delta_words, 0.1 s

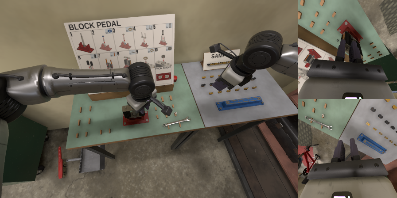R 267 401 296, -13 98 11, 64 0 77, 17. L -24 465 230, 0 100 0, -73 0 -69, 15. Base. Head -8 60. Camera 604, 0 87 50, 100 0 0

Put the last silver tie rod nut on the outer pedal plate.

R right 0 L left 5 up 25 ccw 2 B500500500
